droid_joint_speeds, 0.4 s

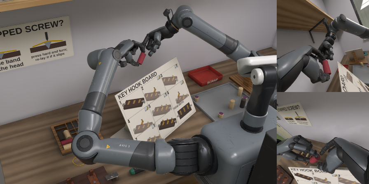R joints 85 39 -42 82 94 -78 70, 620 66 1117, -39 63 -67, 92 21 -33, 14, tips 17 25 123, 25 66 125, 6 45 64, -14 42 57. L joints 55 71 -25 103 123 -45 -12, 610 112 1113, 12 -68 -72, -54 57 -62, 28, tips 16 -15 124, 26 -75 125, 6 -44 71, -13 -40 63. Torso joints 519. Base. Camera -441 627 1793, 72 -35 -60, -43 -90 1

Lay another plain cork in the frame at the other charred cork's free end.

[-0.11, 0.44, 0.05, 0.32, 0.10, -0.16, -0.30, 0.80, 0.000, -0.003, 0.000, 0.000, 0.007, 0.000, 0.000, -0.002, 0.021, 0.000, -0.004, 0.020, 0.06, 0.06, 0.06, -0.32, 0.13, -0.51, -0.44, 0.86, 0.001, -0.003, 0.000, 0.000, 0.000, 0.000, 0.000, 0.000, -0.008, 0.000, -0.001, -0.008, -0.005, 0.000, 0.000, 0.000]
